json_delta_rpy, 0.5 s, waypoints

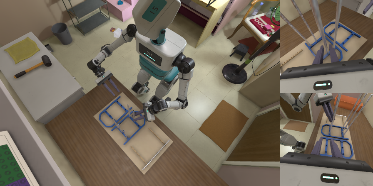R 464 -51 173, 3 81 -59, 100 -4 0, 34. L 504 179 127, 54 -44 -72, -63 -78 0, 23. Base. Camera 697 390 1162, -32 -28 -91, -67 75 1

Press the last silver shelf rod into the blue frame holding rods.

{"right": {"position": {"x": 0.0, "y": 0.0, "z": -0.1}}, "left": {"position": {"x": -17.6, "y": 17.1, "z": 0.2}, "rotation": {"roll": 0.4, "pitch": -0.3, "yaw": -0.3}}}
